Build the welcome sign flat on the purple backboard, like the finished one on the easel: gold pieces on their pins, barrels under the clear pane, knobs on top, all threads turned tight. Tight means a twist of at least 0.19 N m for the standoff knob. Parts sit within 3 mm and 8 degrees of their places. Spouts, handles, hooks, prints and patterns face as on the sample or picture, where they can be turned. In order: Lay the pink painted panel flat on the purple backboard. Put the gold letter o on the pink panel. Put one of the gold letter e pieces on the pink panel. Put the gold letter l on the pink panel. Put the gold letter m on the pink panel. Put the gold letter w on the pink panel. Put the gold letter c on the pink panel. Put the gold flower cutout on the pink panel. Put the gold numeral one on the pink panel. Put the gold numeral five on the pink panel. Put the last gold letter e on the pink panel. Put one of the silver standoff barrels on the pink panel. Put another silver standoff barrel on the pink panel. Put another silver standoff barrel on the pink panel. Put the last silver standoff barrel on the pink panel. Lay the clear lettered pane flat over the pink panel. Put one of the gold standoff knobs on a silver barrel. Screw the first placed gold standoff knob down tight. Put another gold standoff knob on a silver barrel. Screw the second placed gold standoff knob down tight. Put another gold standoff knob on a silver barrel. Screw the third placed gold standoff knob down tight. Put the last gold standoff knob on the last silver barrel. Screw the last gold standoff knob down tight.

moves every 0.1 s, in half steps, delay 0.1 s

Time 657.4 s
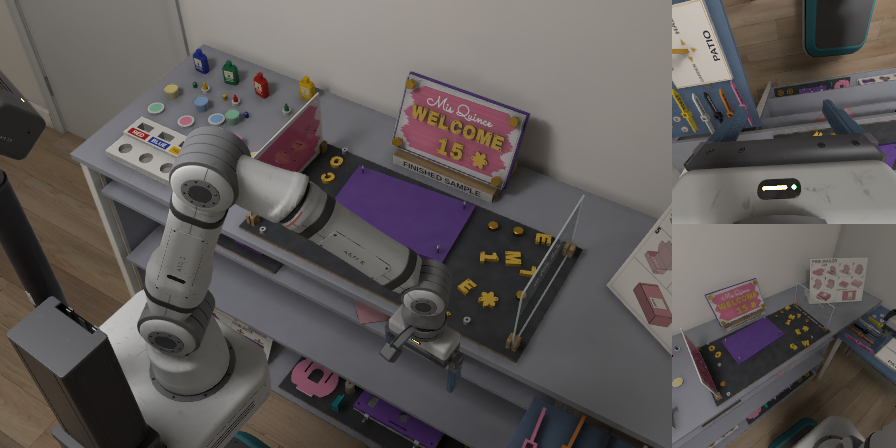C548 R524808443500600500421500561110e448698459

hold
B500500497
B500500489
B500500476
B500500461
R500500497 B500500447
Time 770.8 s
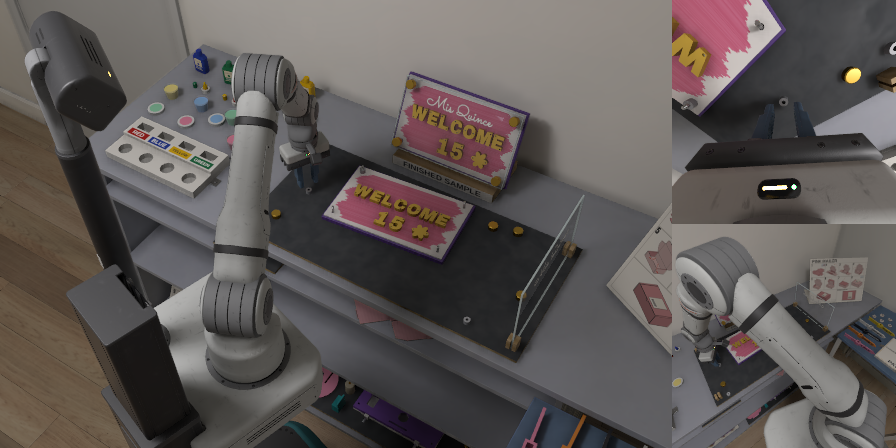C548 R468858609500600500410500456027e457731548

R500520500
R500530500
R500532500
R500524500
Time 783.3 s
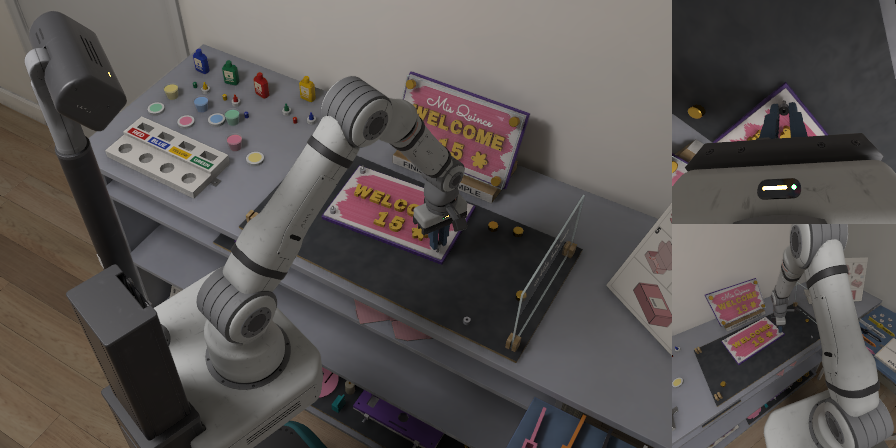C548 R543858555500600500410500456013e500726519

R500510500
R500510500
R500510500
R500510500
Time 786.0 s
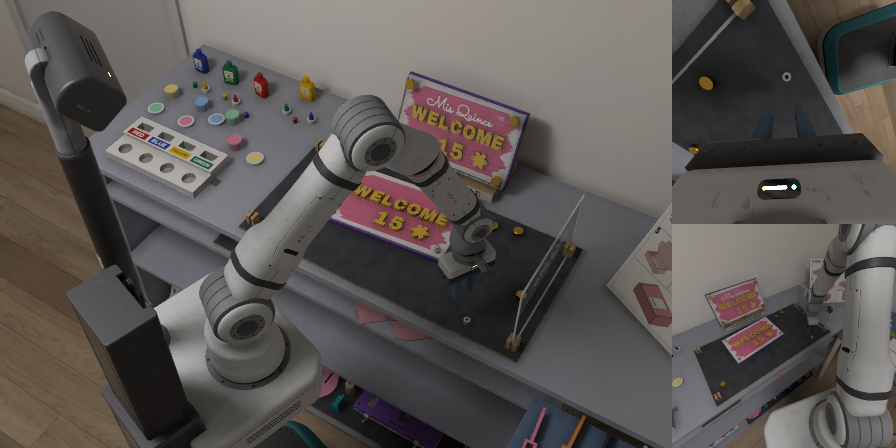C548 R553853514500600501410501456028e504718496

R509528466
R504522487
R501512499
hold
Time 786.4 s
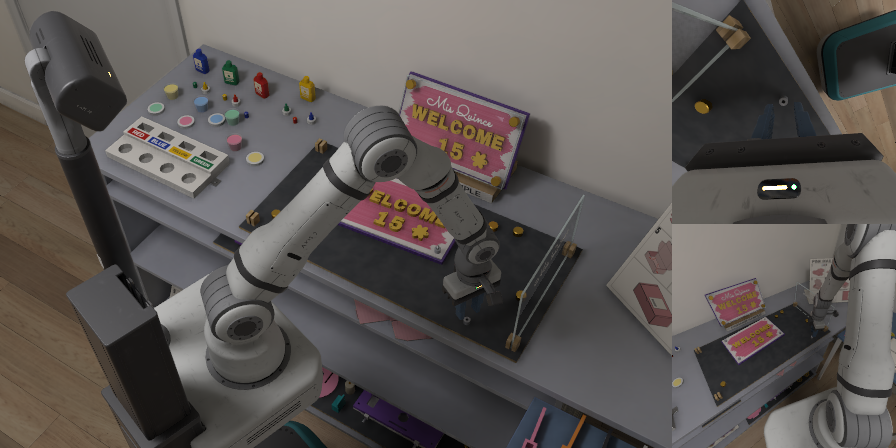C548 R554858508500600500410500456028e509721493

hold
hold
R499500501
hold
R500500500
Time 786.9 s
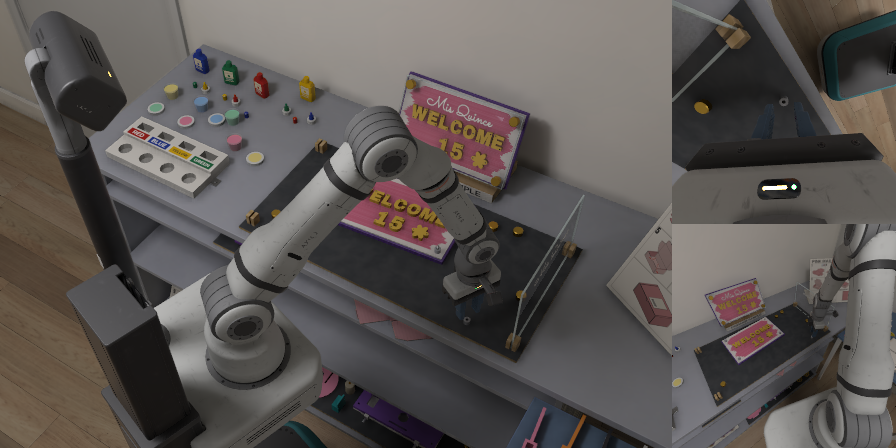C548 R555858508500600500410500456028e509721493

hold
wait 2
R500508500
R500520500
R500530500
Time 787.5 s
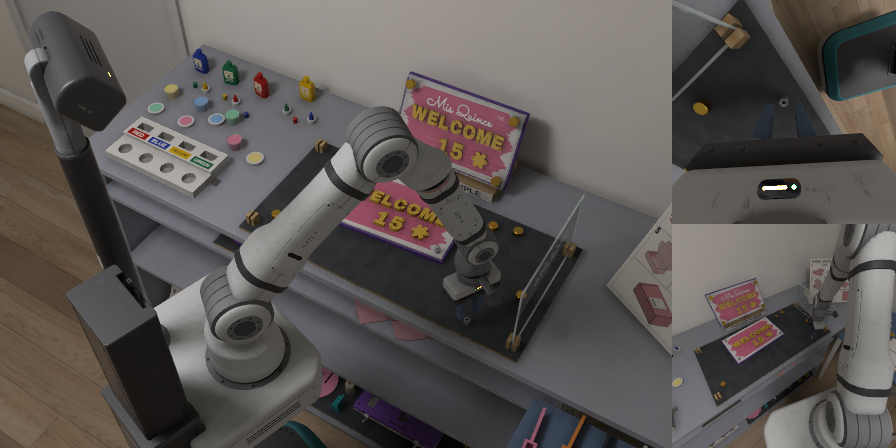C548 R555859508500600500410500456028e509721493

R499532499
R500524500
R500514500500500500479
R500506500
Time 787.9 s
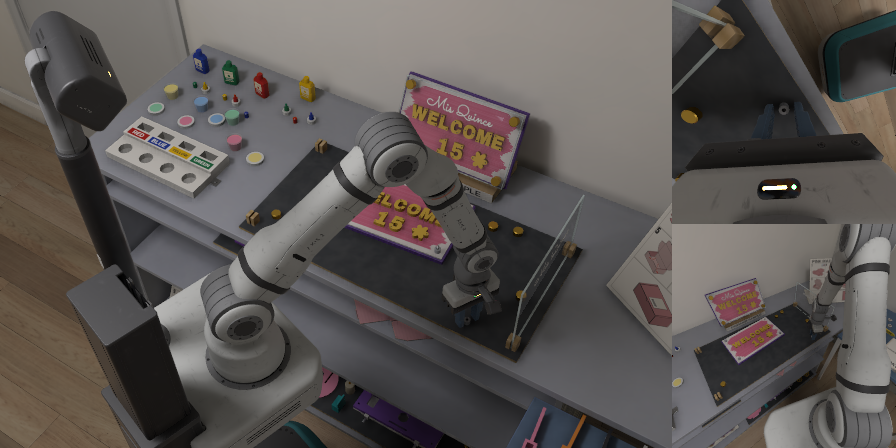C548 R555866508500600500410500456028e513725494

R499504499
hold
hold
hold
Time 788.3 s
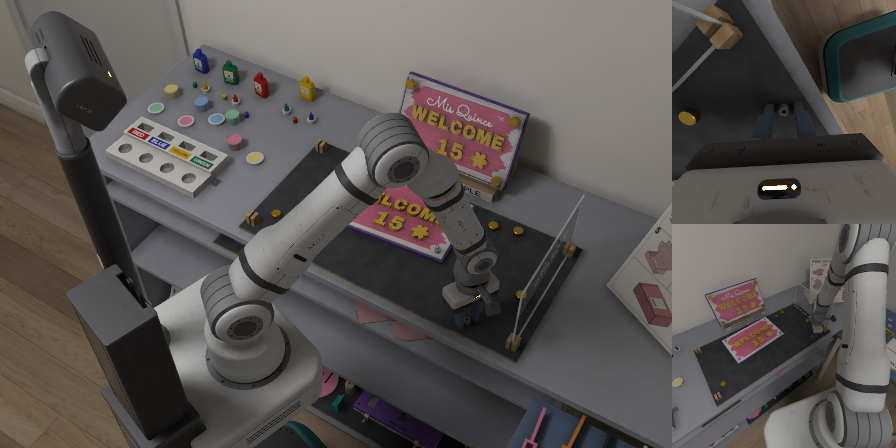C548 R555866508500600500410500456028e514726494

hold
hold
hold
R500486500
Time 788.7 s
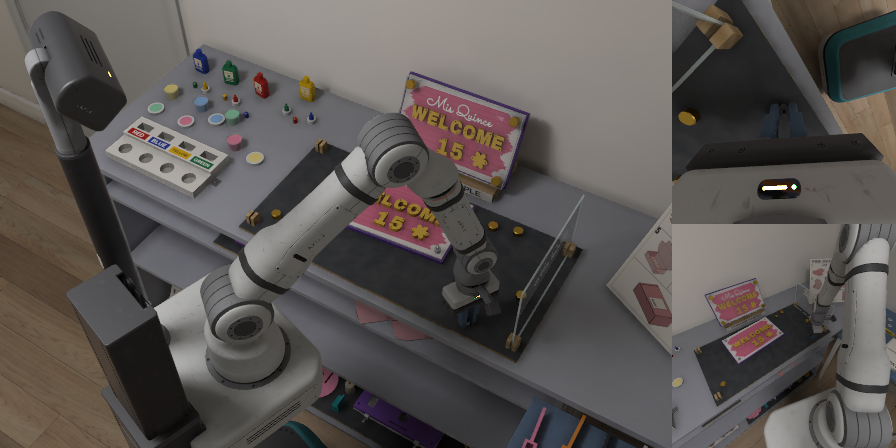C548 R555866508500600500410500456013e514726494

R500468506
R501450524
R503440550
R506448584
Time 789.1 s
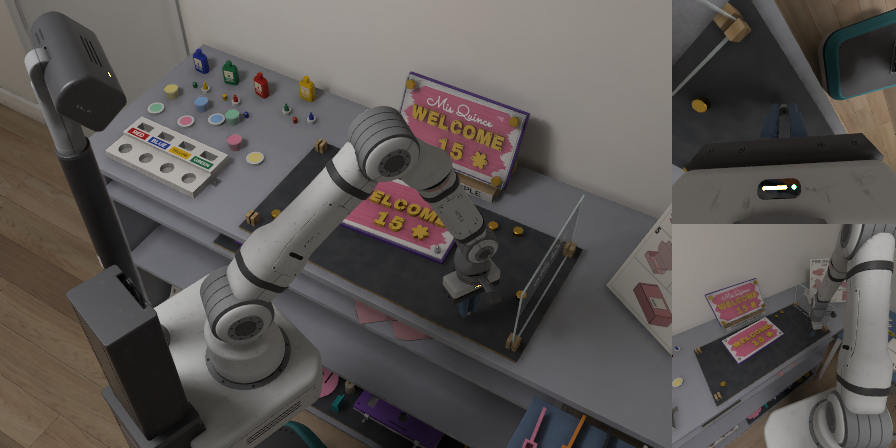C548 R555858512500600500410501456013e510722494

R510462610
R511476623
R511484626
R509492627
